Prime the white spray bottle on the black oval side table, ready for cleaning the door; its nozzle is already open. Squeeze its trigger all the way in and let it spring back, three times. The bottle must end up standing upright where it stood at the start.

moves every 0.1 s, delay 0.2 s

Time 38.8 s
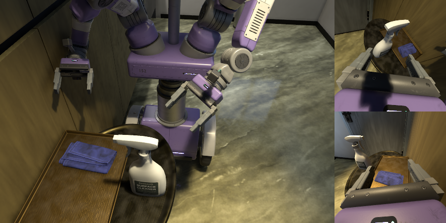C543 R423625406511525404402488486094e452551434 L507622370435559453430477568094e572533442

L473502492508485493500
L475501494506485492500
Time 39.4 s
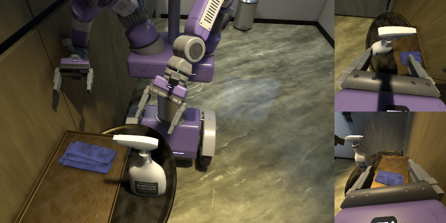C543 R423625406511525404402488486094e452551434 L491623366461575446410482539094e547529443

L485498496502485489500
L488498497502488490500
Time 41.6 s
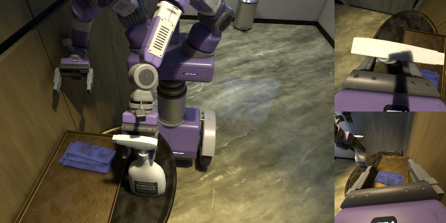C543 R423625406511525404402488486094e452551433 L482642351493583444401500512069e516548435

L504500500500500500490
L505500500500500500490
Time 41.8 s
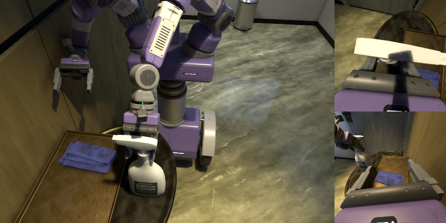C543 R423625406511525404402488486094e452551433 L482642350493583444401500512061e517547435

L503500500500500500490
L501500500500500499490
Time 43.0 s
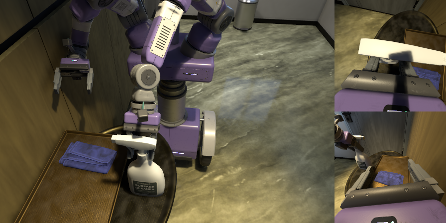C543 R423625406511525404402488486094e452551433 L482641351494583444401501512051e517547435

hold
hold
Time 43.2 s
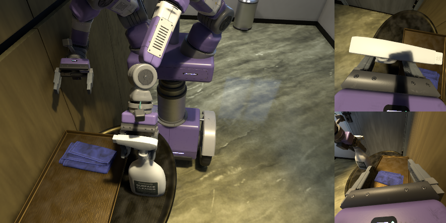C543 R423625406511525404402488486094e452551433 L481641351494583444401501512080e516548435

L500500500500500500490
L502500500
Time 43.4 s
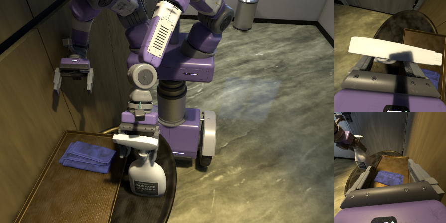C543 R423625406511525404402488486094e452551433 L481641351494583444401501512080e516548435

L505500499500500500480
L506500499
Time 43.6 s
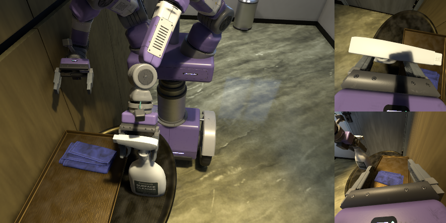C543 R423625406511525404402488486094e452551433 L481641351494583444401501512080e516548435

L507501499500500500460
L503500500500500500490
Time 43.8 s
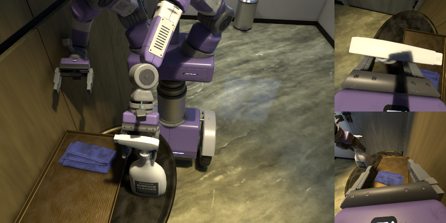C543 R423625406511525404402488486094e452551433 L482641351494583444401501512068e516548435

L502501500500500500490
L501500500500500500490
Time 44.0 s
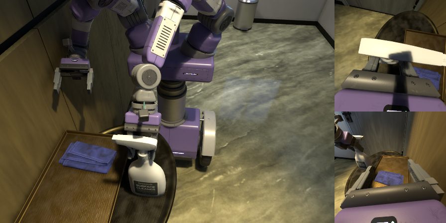C543 R423625406511525404402488486094e452551433 L484641350494583444401500512052e517547434

L501500500500500500490
L500500500500500500490
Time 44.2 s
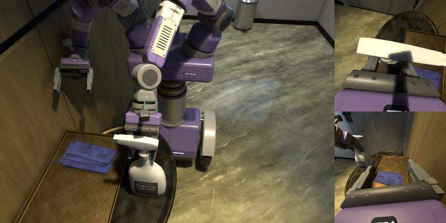C543 R423625406511525404402488486094e452551433 L484641350493583444401500512055e517547435

L500500500500500500490
L499500500500500500490
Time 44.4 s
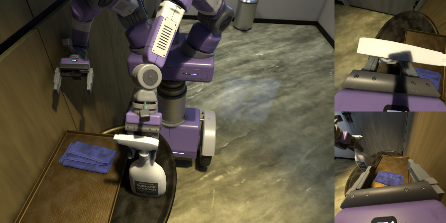C543 R423625406511525404402488486094e452551433 L484641350494583444401500512052e517547435

L499500500500500500490
L499500500500500500490
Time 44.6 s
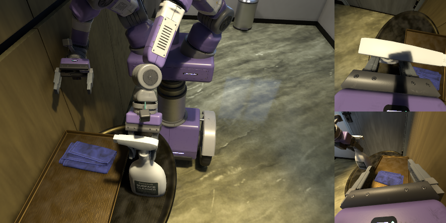C543 R423625406511525404402488486094e452551433 L484641350494583444401501512051e517547435

hold
hold
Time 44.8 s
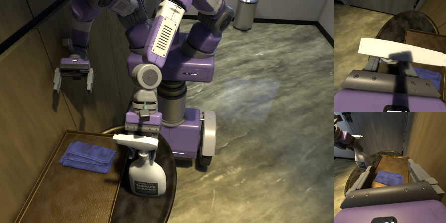C543 R423625406511525404402488486094e452551433 L484641350494583444401501512051e517547435

L497500500
L494500500500500500512
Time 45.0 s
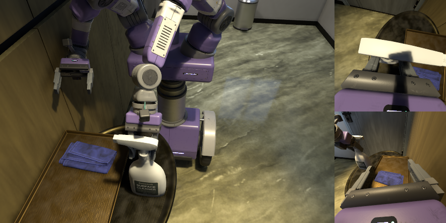C543 R423625406511525404402488486094e452551433 L484641350494583444401501512051e517547435

L493500501
L494500501500500500529
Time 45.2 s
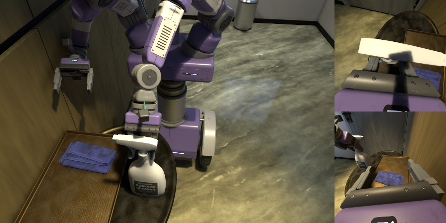C543 R423625406511525404402488486094e452551433 L483641350494583444401501512051e517547435

L496500501
hold
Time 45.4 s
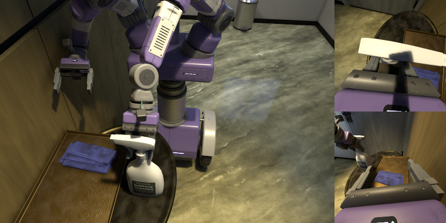C543 R423625406511525404402488486094e452551433 L482641351494583444401501512058e516548435

hold
L501500500500500500490
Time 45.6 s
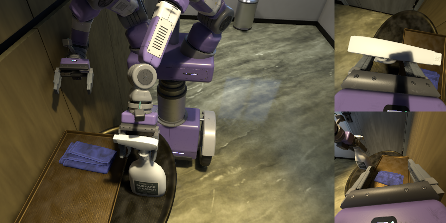C543 R423625406511525404402488486094e452551433 L481641351494583444401501512080e516548435

L503500499
L505500499500500500480
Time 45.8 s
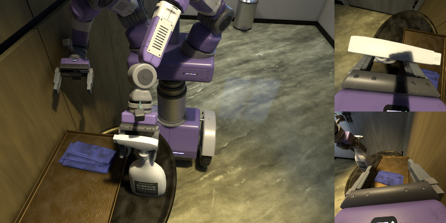C543 R423625406511525404402488486094e452551433 L481641351494583444401501512080e516548435

L506500499
L506500499500500500460
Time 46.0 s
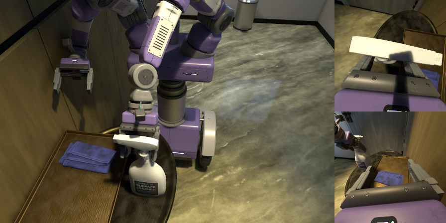C543 R423625406511525404402488486094e452551433 L482641351494583444401501512080e516548435

L505500499500500500460
L501500500500500500490
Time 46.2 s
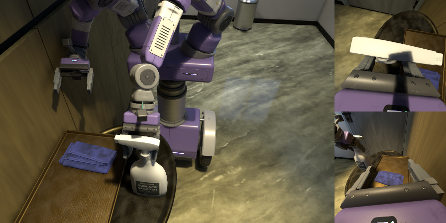C543 R423625406511525404402488486094e452551433 L483641350494583444401501512059e517547434

L500501500500500500490
L500501500500500500490
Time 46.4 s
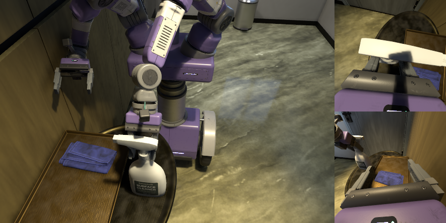C543 R423625406511525404402488486094e452551433 L484641350494583444401500512052e517547434

L500501500500500500490
hold
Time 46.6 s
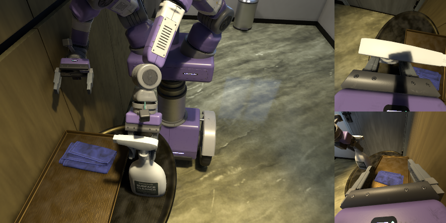C543 R423625406511525404402488486094e452551433 L484641350494583444401500512052e518547434

hold
hold
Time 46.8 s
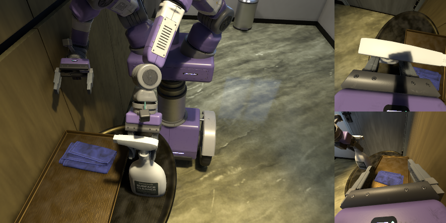C543 R423625406511525404402488486094e452551433 L484641350494583444401500512052e517547434

hold
L497501501
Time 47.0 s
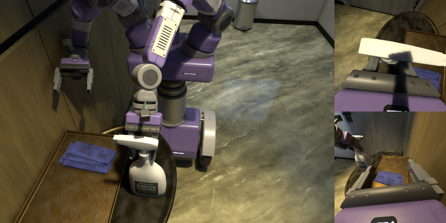C543 R423625406511525404402488486094e452551433 L484641350494583444401500512051e517547434

L494501501500500500512
L492501501
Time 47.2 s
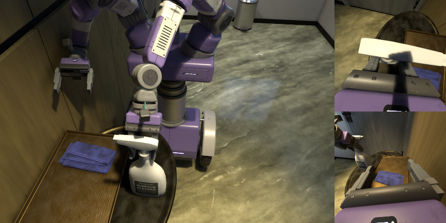C543 R423625406511525404402488486094e452551433 L484641350494583444401501512051e517547435

L493501501500501500540
L495501500500501500540
